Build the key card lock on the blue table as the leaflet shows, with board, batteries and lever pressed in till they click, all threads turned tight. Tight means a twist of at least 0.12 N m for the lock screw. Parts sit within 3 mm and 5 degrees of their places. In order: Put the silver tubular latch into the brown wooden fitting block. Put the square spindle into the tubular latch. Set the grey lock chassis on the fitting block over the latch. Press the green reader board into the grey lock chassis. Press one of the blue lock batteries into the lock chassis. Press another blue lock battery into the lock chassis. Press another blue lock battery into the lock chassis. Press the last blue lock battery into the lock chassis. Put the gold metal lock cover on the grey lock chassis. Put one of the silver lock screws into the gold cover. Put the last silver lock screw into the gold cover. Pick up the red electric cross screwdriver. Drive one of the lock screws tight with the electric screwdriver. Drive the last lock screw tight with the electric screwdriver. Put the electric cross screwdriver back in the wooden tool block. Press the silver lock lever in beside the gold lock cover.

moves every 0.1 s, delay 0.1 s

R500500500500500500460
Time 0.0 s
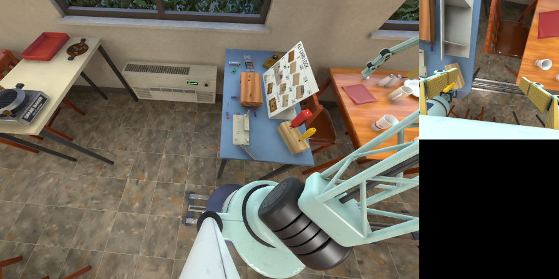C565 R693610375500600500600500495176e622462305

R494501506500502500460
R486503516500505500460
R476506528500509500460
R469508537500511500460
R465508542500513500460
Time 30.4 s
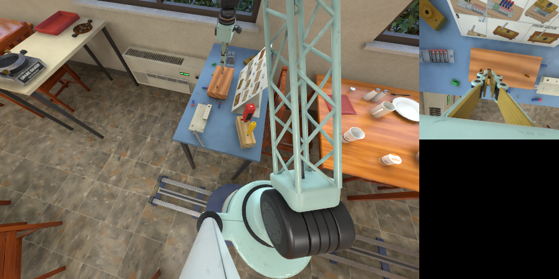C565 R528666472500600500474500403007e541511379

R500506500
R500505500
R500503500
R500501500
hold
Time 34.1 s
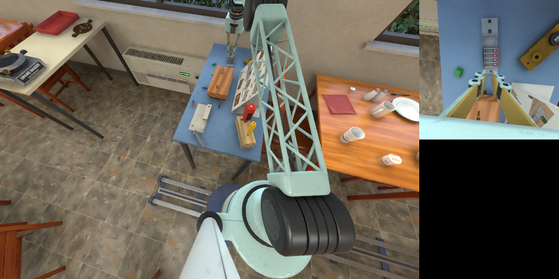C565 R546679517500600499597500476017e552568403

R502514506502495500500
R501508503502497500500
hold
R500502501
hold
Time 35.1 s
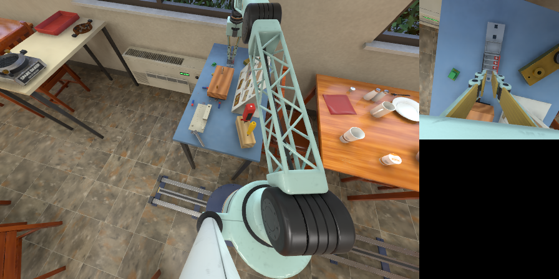C565 R548685520500600500599500487017e553577404

R499511488500500500540
R499511490500500500540
R499514492500500500531
R499516496
R500514498
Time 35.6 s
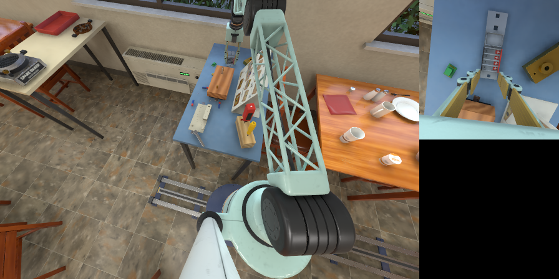C565 R547692515500600500599500487062e553569403

R500510500
R500505500
R500504500
hold
hold
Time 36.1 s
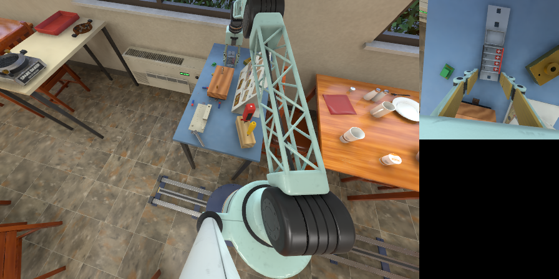C565 R547696515500600500599500487071e552572404

hold
R500500500500500500478
hold
hold
hold
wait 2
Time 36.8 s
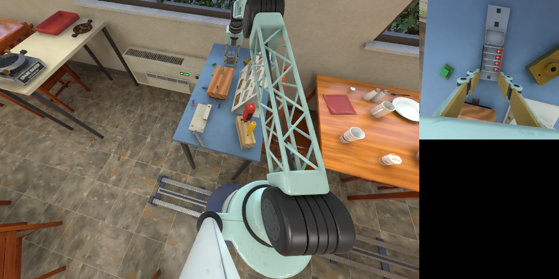C565 R547696515500600500599500487058e553572404

R500498500
R500488500500501499500
R500474500500503499500
R499458500500508500500
R495451498500513500500
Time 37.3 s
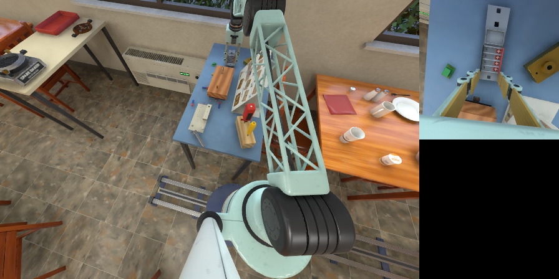C565 R547689515500600501599500484057e552565402

R481457489499518500500
R465469480499522500500
R453484475499523500500
R449493473499521500500
R449499472499520500500
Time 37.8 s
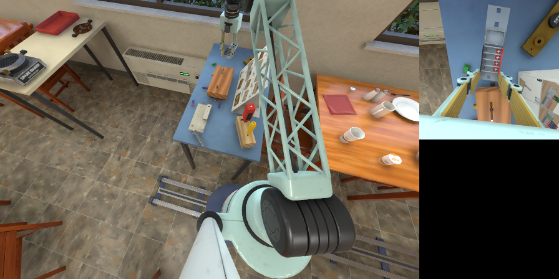C565 R535673508500600501588500453057e545548397

R449499472499520500500
R449499471499520501500
R449500472499520501500
R449500472499520501500
R449499472499520501500
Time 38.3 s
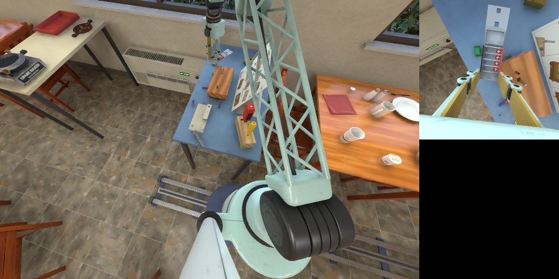C565 R508673493501600501565500424057e529535390

R449499472499520501500
R449500472500520501500
R449499473500520500500
R449500472499519500500
R449500472499519501500
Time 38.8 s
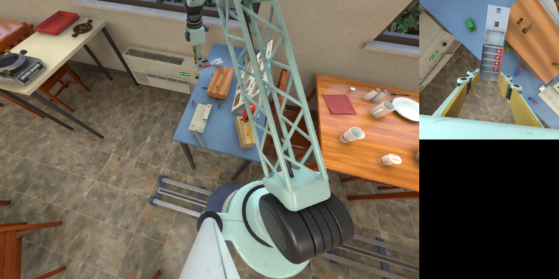C565 R481673479501600501533501405057e513527382

R450502472499520501500
R453509474500519501500
R458521477500516500500
R474534486500510501500
R490540495
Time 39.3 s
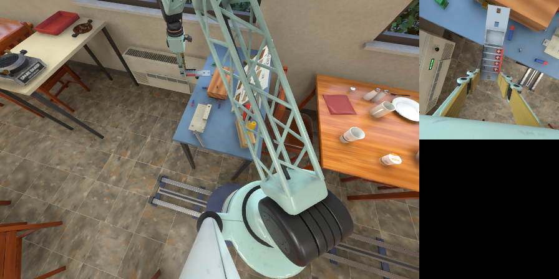C565 R456677464501600501499501400057e497527375

R500535500
R502523501500500501500
R501511500
R500507501
R500503500
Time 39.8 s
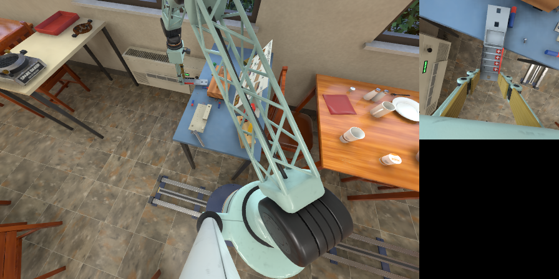C565 R454692463500600500495500400057e494536378

hold
hold
hold
hold
R502505500
R506510499
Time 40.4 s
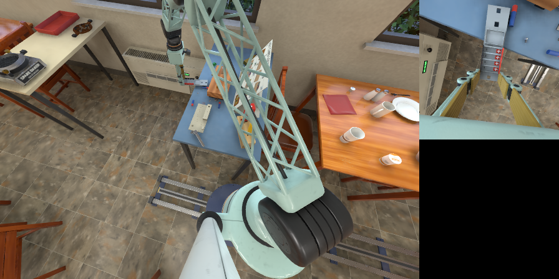C565 R454693463500600501495501400057e494536378

R514509499
R521503498
R525499498
R526500498
R526500498
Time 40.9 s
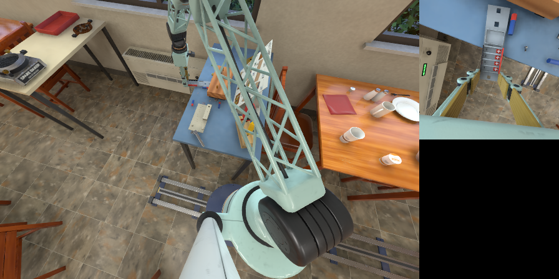C565 R462696462500600501495501400057e499534379

R525500497
R525499498
R524499498
R518499498
R512500499
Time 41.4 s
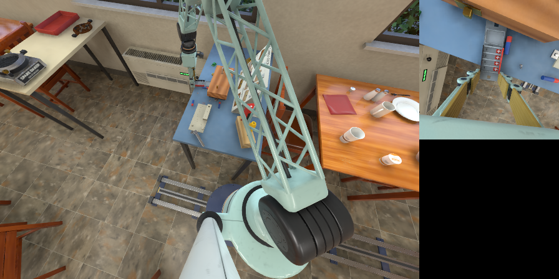C565 R476695461500600501495501400057e507529381

R510500501
R509500501
R509500501
R509500501
R509500501
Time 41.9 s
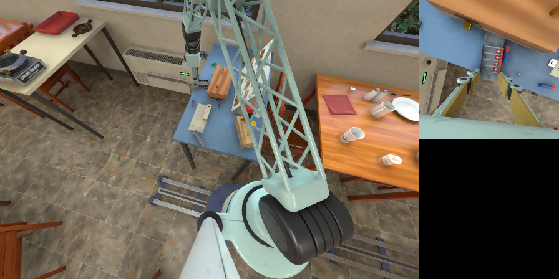C565 R481696462500600501495501400057e510529381

R509500501
R510500502
R511500504500501499500
R511499505500503499500
R511500505500504500500
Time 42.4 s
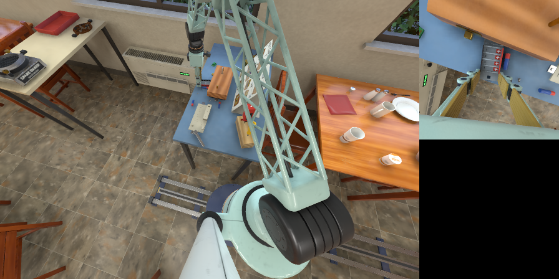C565 R486696463501600501494501400057e513529382

R510500506500504500500
R510500506500504500500
R510500506500504499500
R510499505500503499500
R510499505500503500500
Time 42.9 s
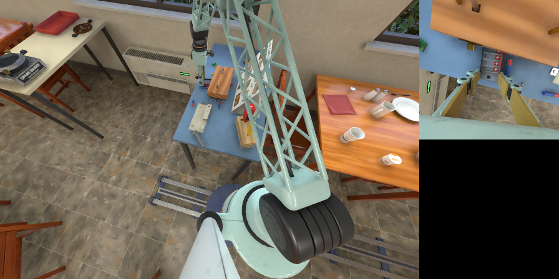C565 R491696466500600500487500401057e516530384

R509499503
R507500502501502500500
R505500501
R503500501500501499500
R502500501
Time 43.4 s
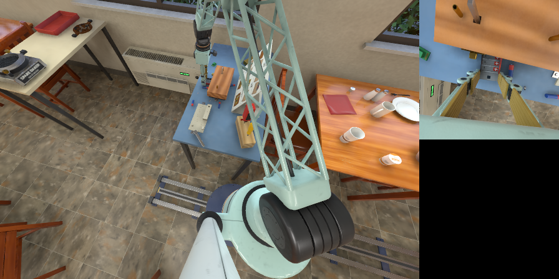C565 R495696467500600501484501401057e519529385

hold
hold
hold
hold
hold
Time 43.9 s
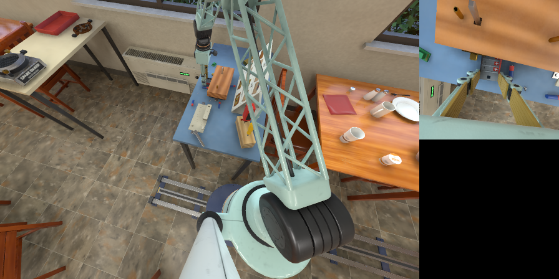C565 R496696468501600500483501401057e519530385

hold
R487500503
R473500505
R460500507
R455500508
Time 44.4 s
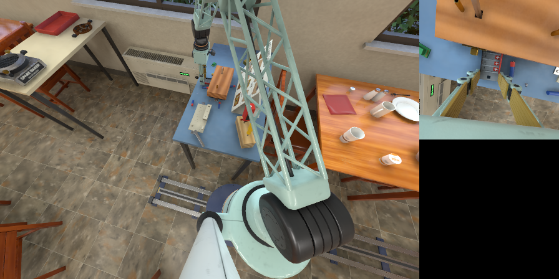C565 R489696469501600500483500401057e513533385

R453500509
R453501509
R453500508
R455498508
R465484507501497501500
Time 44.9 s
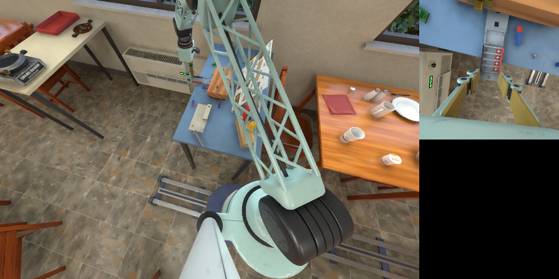C565 R464696473502600500483500401057e499544384

R479468504501493501500
R493452500501489502500
R506447495500485501500
R522454488499479500500
R535464480498474499500
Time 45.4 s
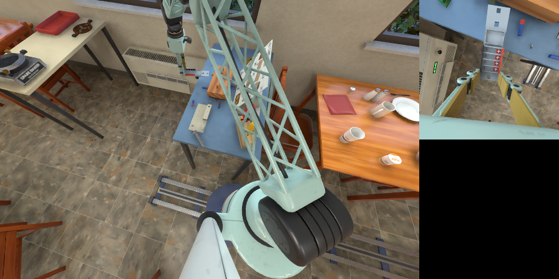C565 R458676473500600502502502400057e501529377

R544477474498472499500
R548485471498471499500
R550490470497471499500
R550491469497471498500
R550491470497471498500
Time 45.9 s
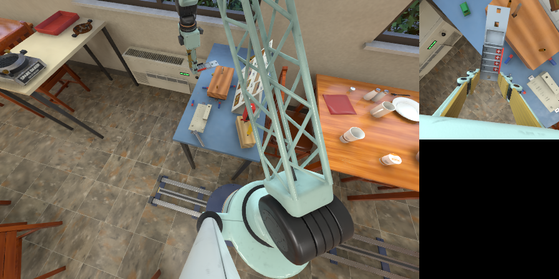C565 R479666461499600503548503412057e512510371

R550491470498471498500
R550491470498471498500
R549492470498472498500
R547495472498473498500
R543500475498475498500
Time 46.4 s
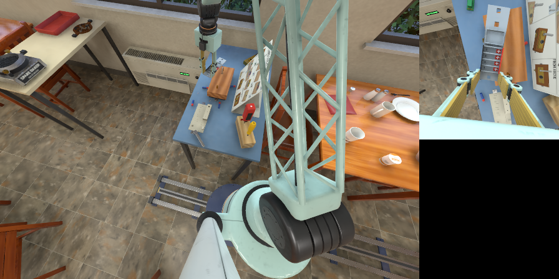C565 R505662445499600502586502449057e528493363

R530507482498483498500
R516512490498491498500
R506511497499496498500
R503507499499498499500
hold
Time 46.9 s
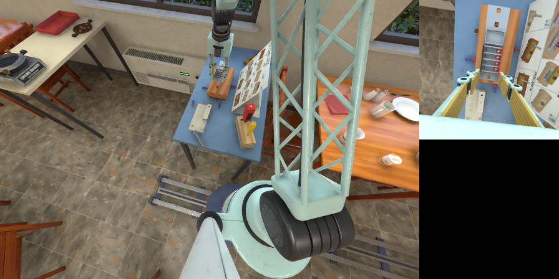C565 R519665437500600500597500474057e535490361

hold
hold
hold
hold
R500504500
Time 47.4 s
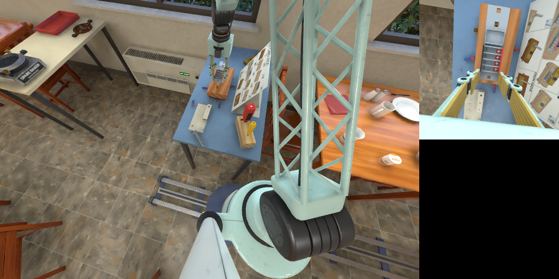C565 R519665437500600500597500475057e535491362

R501509500
R500512500
R500511500
R499511499
R499514499
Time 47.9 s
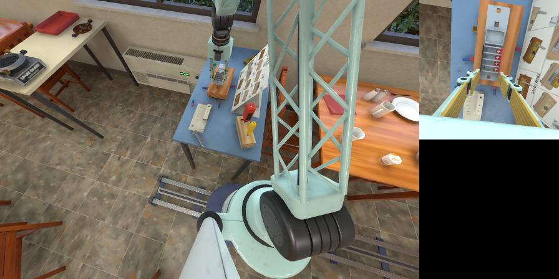C565 R519671437500600500597500474057e534494365

R500513499
R500512500
R500511500
R500513500
R500512500
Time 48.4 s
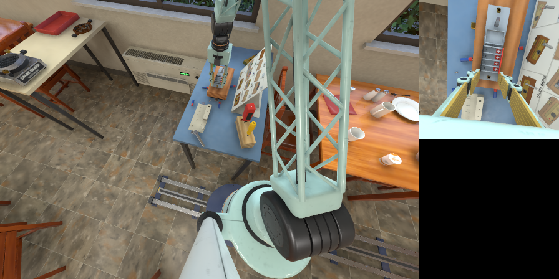C565 R519678437500600500597500474057e533498368

R500508500
R500504500
R500502499
hold
hold
